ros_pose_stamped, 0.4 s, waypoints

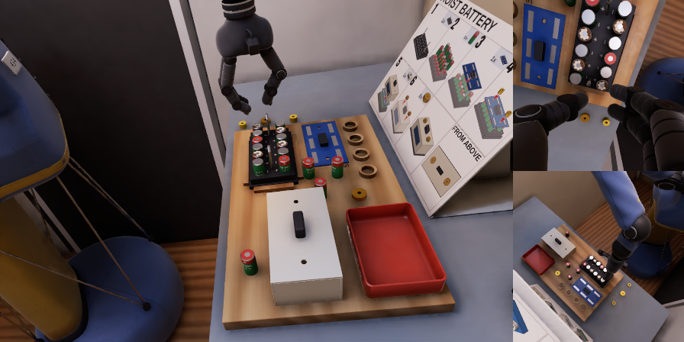R 582 -415 143, 1 -1 -100, -95 31 -1, 28, tips 0 -26 176, 15 24 178, -15 24 178. Base. Camera 286 -1038 515, 30 71 -64, 86 -50 -15
pose: {position: {x: 0.5819, y: -0.4154, z: 0.1428}, orientation: {x: -0.587, y: 0.810, z: -0.005, w: 0.002}}
gripper: {position: 0.0275}
thumb: {thumb_x: 0.0000, thumb_y: -0.0257, thumb_z: 0.1764}
index: {index_x: 0.0152, index_y: 0.0243, index_z: 0.1777}
middle: {middle_x: -0.0152, middle_y: 0.0244, middle_z: 0.1777}
base: {forward: 0.0000, left: 0.0000, turn_left: 0.000}

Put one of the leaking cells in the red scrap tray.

pose: {position: {x: 0.5766, y: -0.4102, z: 0.1400}, orientation: {x: -0.587, y: 0.809, z: 0.000, w: 0.000}}
thumb: {thumb_x: 0.0000, thumb_y: -0.0252, thumb_z: 0.1763}
index: {index_x: 0.0152, index_y: 0.0238, index_z: 0.1779}
middle: {middle_x: -0.0152, middle_y: 0.0239, middle_z: 0.1779}
